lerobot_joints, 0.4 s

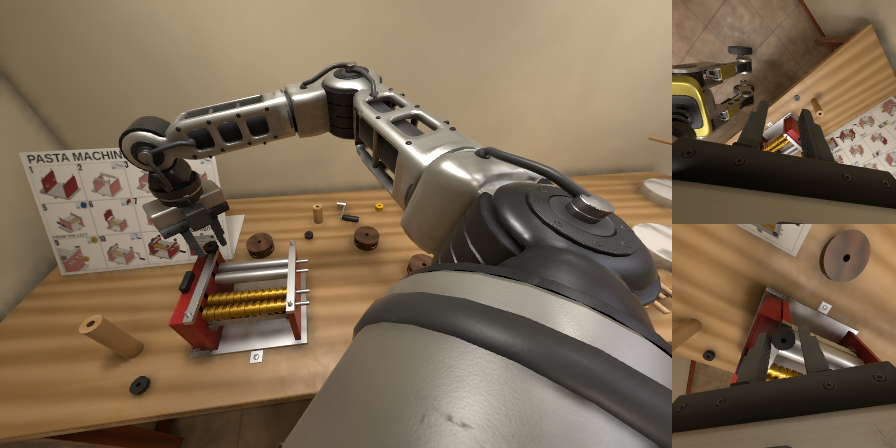R joints 99 36 -102 92 -84 83 -117, 480 -155 990, 1 0 -100, -13 -99 0, 34. L joints 138 47 -98 98 -53 111 136, 359 215 1267, 0 0 -100, 98 -17 0, 37. Torso joints 445. Base. Head -52 42. Camera 91 -66 1325, 45 -59 -67, -79 -61 0
{"right_j1.pos": 98.5, "right_j2.pos": 35.6, "right_j3.pos": -102.0, "right_j4.pos": 92.4, "right_j5.pos": -83.6, "right_j6.pos": 82.7, "right_j7.pos": -117.1, "right_grip.pos": 31, "left_j1.pos": 138.0, "left_j2.pos": 46.6, "left_j3.pos": -98.3, "left_j4.pos": 97.9, "left_j5.pos": -52.8, "left_j6.pos": 111.3, "left_j7.pos": 136.1, "left_grip.pos": 33, "t1.pos": 445.4, "forward.pos": 0.0, "left.pos": 0.0, "turn_left.pos": 0.0, "pan.pos": -52.4, "tilt.pos": 42.1}

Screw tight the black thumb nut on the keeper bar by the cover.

{"right_j1.pos": 98.3, "right_j2.pos": 35.6, "right_j3.pos": -101.8, "right_j4.pos": 92.4, "right_j5.pos": -83.8, "right_j6.pos": 83.0, "right_j7.pos": -145.0, "right_grip.pos": 0, "left_j1.pos": 137.9, "left_j2.pos": 46.7, "left_j3.pos": -98.3, "left_j4.pos": 98.1, "left_j5.pos": -52.8, "left_j6.pos": 111.2, "left_j7.pos": 136.1, "left_grip.pos": 33, "t1.pos": 446.2, "forward.pos": 0.0, "left.pos": 0.0, "turn_left.pos": 0.0, "pan.pos": -52.3, "tilt.pos": 42.1}
